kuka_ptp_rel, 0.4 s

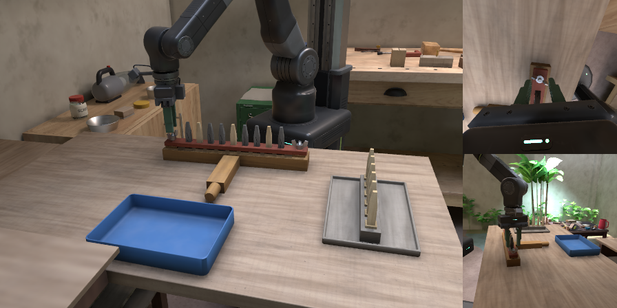R joints 6 34 94 0 52 -134, 503 -115 96, 0 0 -100, -79 -61 0, 36. Torso joints 462. Base. Camera 1161 692 469, -68 -61 -41, -65 76 -4

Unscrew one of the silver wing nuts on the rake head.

PTP_REL {A1 0.04, A2 -0.02, A3 -0.22, A4 0.11, A5 0.43, A6 49.58}
